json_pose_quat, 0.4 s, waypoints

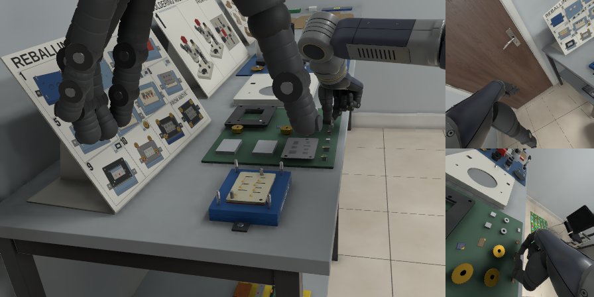R 337 -412 17, 0 1 -100, -27 -96 -1, 3, tips 17 33 107, 18 58 108, 6 44 65, -10 41 57, -22 42 52. L 362 289 303, 0 0 -100, -100 0 0, 96, tips 15 12 123, 21 -106 124, 4 -106 125, -13 -107 122, -28 -104 102. Base. Camera 272 521 390, 30 -86 -41, -95 -29 -9
{"right": {"position": [0.337, -0.412, 0.017], "rotation": [0.005, -0.991, 0.136, 0.000], "gripper": 0.003, "thumb": [0.017, 0.033, 0.107], "index": [0.018, 0.058, 0.108], "middle": [0.006, 0.044, 0.065], "ring": [-0.010, 0.041, 0.057], "little": [-0.022, 0.042, 0.052]}, "left": {"position": [0.362, 0.289, 0.303], "rotation": [0.000, 0.707, -0.707, -0.002], "gripper": 0.096, "thumb": [0.015, 0.012, 0.123], "index": [0.021, -0.106, 0.124], "middle": [0.004, -0.106, 0.125], "ring": [-0.013, -0.107, 0.122], "little": [-0.028, -0.104, 0.102]}, "base": [0.000, 0.000, 0.000]}

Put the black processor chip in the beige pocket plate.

{"right": {"position": [0.338, -0.407, 0.046], "gripper": 0.000, "thumb": [0.018, 0.037, 0.105], "index": [0.019, 0.055, 0.106], "middle": [0.006, 0.044, 0.064], "ring": [-0.011, 0.042, 0.057], "little": [-0.021, 0.041, 0.053]}, "left": {"position": [0.362, 0.289, 0.302], "rotation": [0.000, 0.707, -0.707, -0.001]}}
